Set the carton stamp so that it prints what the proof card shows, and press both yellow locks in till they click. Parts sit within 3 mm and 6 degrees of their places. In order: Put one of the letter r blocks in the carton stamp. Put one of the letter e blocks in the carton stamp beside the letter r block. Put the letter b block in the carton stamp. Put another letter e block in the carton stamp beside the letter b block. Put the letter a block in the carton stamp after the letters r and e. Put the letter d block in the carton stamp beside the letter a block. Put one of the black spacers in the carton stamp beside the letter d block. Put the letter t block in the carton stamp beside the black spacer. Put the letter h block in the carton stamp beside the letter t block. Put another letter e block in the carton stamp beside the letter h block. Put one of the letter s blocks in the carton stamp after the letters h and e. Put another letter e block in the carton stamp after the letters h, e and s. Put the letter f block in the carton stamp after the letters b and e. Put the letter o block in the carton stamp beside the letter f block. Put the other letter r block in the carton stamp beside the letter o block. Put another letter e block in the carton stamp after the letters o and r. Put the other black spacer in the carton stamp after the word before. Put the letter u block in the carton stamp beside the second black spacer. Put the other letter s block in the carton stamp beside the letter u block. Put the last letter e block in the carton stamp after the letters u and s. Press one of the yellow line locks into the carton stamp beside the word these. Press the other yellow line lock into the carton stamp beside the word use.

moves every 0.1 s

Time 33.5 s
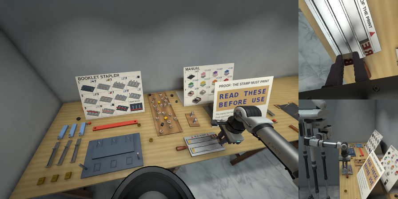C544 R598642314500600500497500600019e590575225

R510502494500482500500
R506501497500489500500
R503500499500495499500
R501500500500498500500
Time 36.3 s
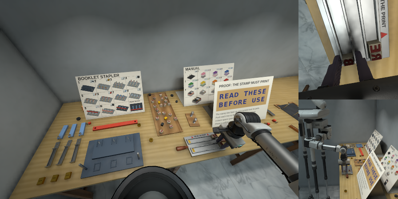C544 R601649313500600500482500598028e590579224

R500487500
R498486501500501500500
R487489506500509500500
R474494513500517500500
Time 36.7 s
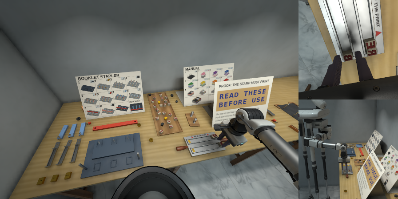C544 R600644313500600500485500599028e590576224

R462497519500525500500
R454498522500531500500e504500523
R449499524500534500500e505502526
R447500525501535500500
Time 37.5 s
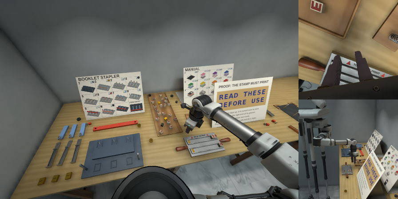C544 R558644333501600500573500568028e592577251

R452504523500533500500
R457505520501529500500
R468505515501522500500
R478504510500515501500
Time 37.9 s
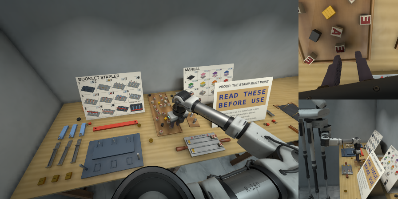C544 R541646341501600500593499536028e590578268

R488503506500509501500
R494502504500505500500
hold
R499500500
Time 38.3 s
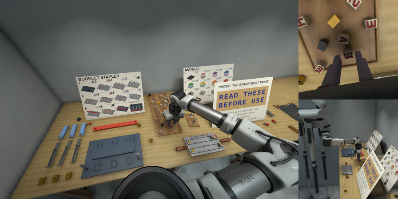C544 R536647344500600500597500524028e589578272

hold
hold
R500506500
R500513500501499500500
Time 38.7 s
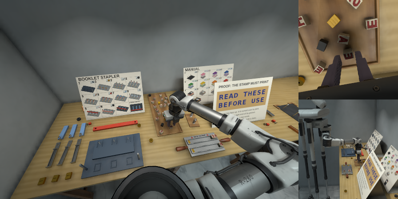C544 R536649344500600500597500524028e589579272

R500515500
R500512500
R500508500e501508501
R500505500
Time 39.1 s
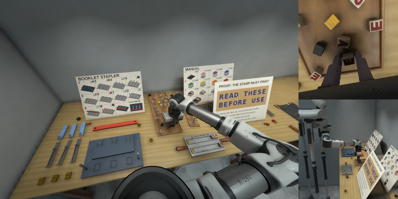C544 R536652344500600500597500525028e589580272

hold
hold
R500500500500500500472
hold
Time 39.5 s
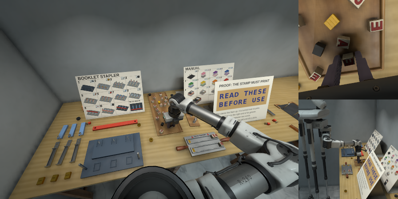C544 R536652344500600500597500525028e589581271

hold
hold
hold
hold
R500495500
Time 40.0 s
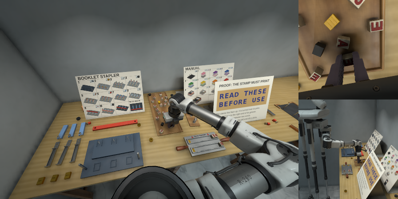C544 R536652344500600500597500525019e589581272

R500489500
R500483500
R502480498500498500500
R514483492500490500500
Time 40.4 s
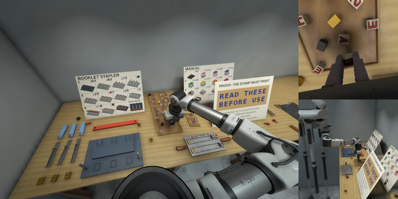C544 R536647344500600501597499525019e589577271

R529488485499479500500
R543492478499469501500
R552494473499463501500
R557496470500460500500e504500446
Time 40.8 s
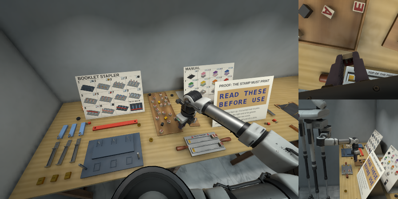C544 R553641335499600500578500562019e592575254

R559497468500458499500e501503446
R559499468500457500500
R558500469500458500500
R554502472499461499500
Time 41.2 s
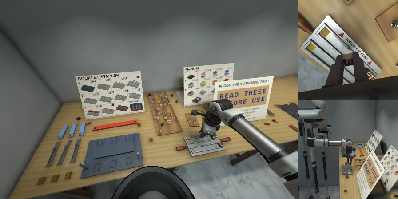C544 R575641323499600501535500594019e591576232

R548502475499465499500
R536502481500473500500
R524502487500481500500
R514502492500489499500
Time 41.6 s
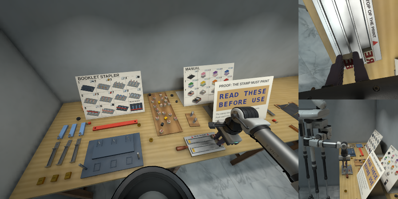C544 R593642313499600501490499599019e589577223

R508501496500495499500
R503500499500498500500
R501500500
hold
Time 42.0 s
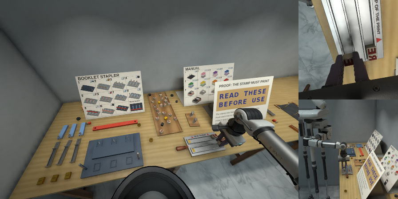C544 R596642312500600500482500598019e589577222

hold
R499506500
R499512500
R500514500
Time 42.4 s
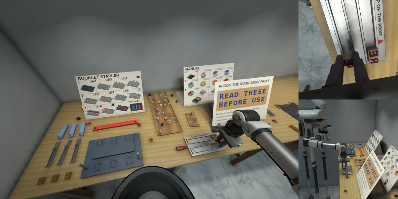C544 R596645312500600500482500598019e589578222

R500512500
R501509500
R503506501
R502504501
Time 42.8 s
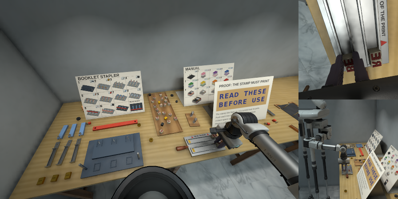C544 R597649312500600500482500598019e589580222

R501503500
R500502500
hold
hold
R500500500500500500515
R500500500500500500509
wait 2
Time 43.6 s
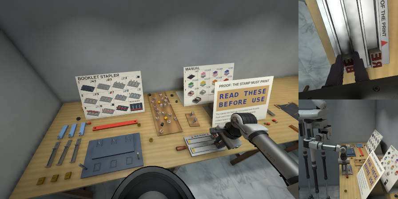C544 R597650312500600500482500598019e589580222

hold
hold
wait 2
R500496500
R500491500
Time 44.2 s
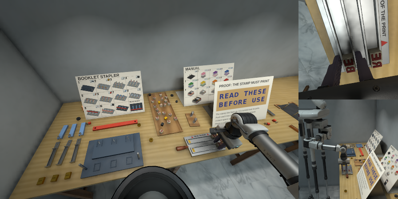C544 R597649312500600500482500598028e589580222

R500487500
R498487501500501500500
R489490507500509500500
R479494514500519500500e503499512
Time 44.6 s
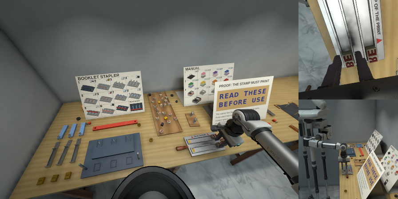C544 R595644313500600501488499599028e589577223

R469497521500528500500e505501520
R461498525500533500500
R457499527500536500500
R457500528500538500500
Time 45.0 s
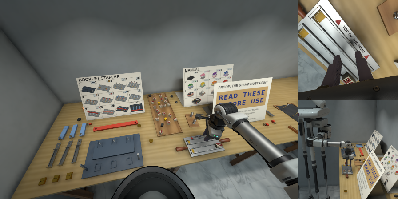C544 R580645323500600500533500594028e592579234

R457499528500539500500
R456500528500539500500
R456500528501538500500
R457500528501538500500
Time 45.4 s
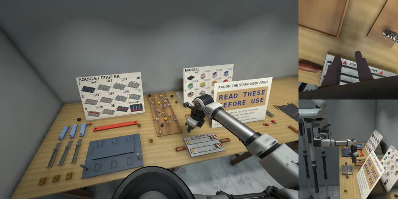C544 R561645335501600500579500562028e592579251

R457501528501539500500
R457503527500538501500
R460504525500535501500
R465505522500531500500
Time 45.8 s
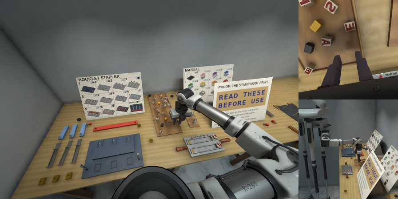C544 R545646345500600500598500518028e589581270

R474505517501524500500
R482504512501517500500
R490503507500510500500
R494501503500505500500
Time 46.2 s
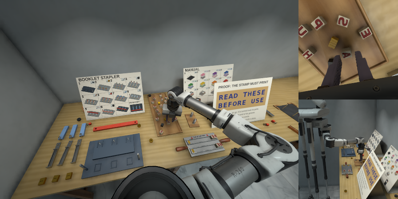C544 R534648352500600500599500485028e586582279

R498500501
hold
hold
R500507500e500507500
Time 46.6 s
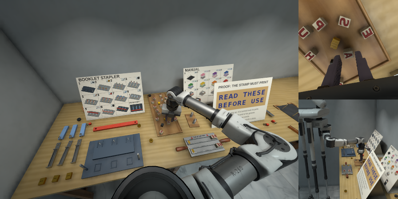C544 R534648352500600500599500483028e586582279

R500513500500501500500
R500514500
R501511500
R500508500
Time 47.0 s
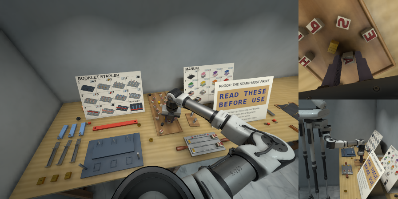C544 R534651352500600500598500482028e586583279

R500505500
hold
hold
R500500500500500500472
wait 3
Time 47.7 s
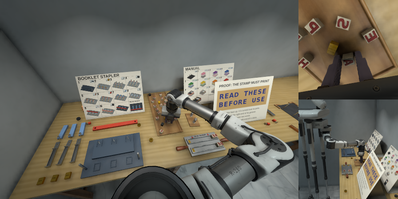C544 R534652352500600500598500482028e586584279

hold
hold
hold
hold
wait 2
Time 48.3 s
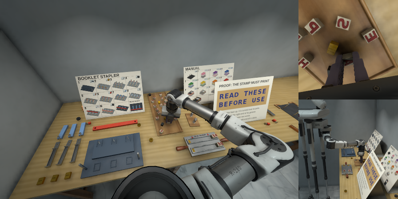C544 R534652352500600500598500482019e586584279

R500495500
R500489500
R500483500
R502480499500498500500
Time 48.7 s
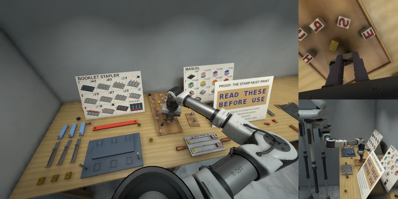C544 R534648352500600500598500482019e586582279

R510484495500490500500
R519490491500481500500
R528493486500473500500
R534494482500467500500
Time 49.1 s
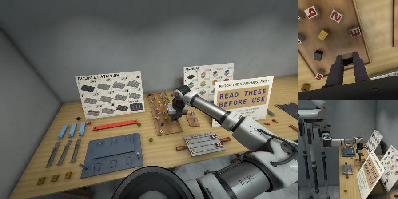C544 R543643348500600501599500514019e588578272

R537495480499463500500e509501465
R538496480499462500500
R539498481500462500500
R539499480500462500500
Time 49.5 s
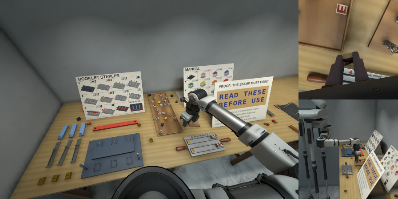C544 R557642340500600500581500559019e592579257

R539500480500461500500
R539500480499461500500
R539500480499462500500
R538501480500462500500
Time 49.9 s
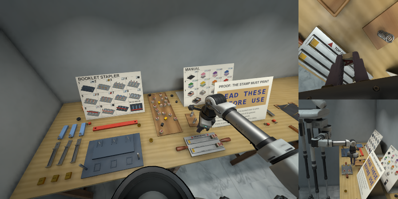C544 R576642331500600500530500595019e592578244

R536502481500464500500e499505475
R531502484500468499500
R524502488500476499500
R516502491500484500500
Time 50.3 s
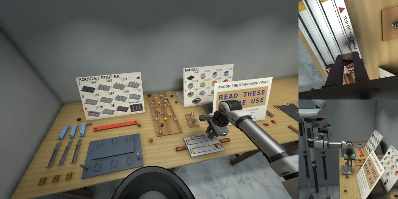C544 R588644324500600500489500599019e592581235

R510501495500491500500
R505501498500495500500
R502500499
R500500500
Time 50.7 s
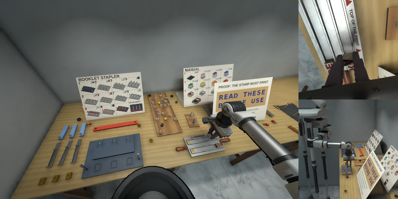C544 R590644323500600500482500598019e591581233

hold
hold
R500506500e501508501
R500512500e501508501
R500514500
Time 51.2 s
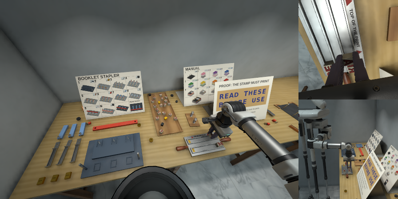C544 R590645323500600500482500598019e591581233

R500511500
R501509500
R503506501
R502505501
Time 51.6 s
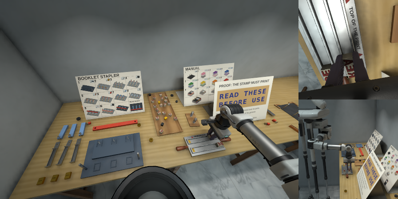C544 R591648323500600500482500598019e591582233

R501504500
hold
hold
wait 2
R500501500500500499514
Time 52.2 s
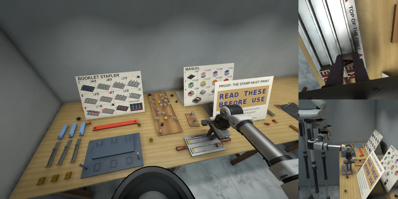C544 R591650323500600500482499598019e591583234

R500501500500499499509
hold
hold
hold
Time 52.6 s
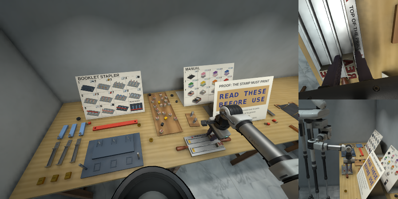C544 R591650323501600500482500598027e591583234

hold
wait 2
R500495500
R500491500
R500487500
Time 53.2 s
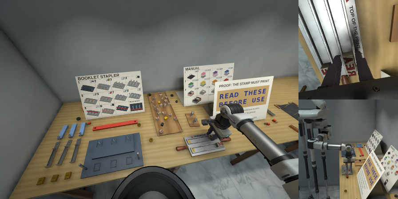C544 R591647323501600500482500598028e591582233

R499486502500501501500
R493483511500502501500
R485481521500503500500
R477478531500504500500
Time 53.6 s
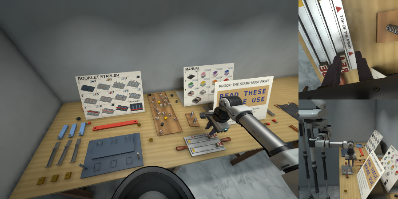C544 R587640329500600500485500599028e592578238

R473475537500506500500
R470475542500506500500e499491545
R467478545500506500500
R465485547500506500500
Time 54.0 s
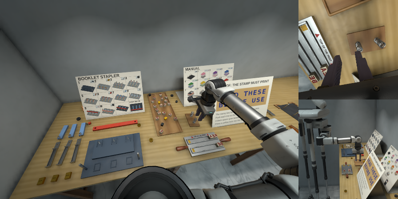C544 R573630348500600500494500600028e591574257

R465491547500506500500
R465497548500506500500
R465502548500506500500
R465508548501506499500
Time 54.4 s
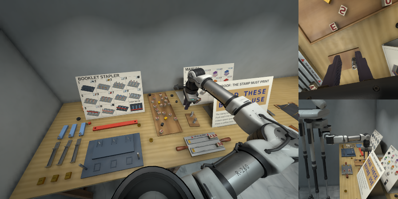C544 R558629368500600499503501600028e585572280

R466512547501506499500
R466516547501506500500
R467519546501506500500
R467520546501506500500
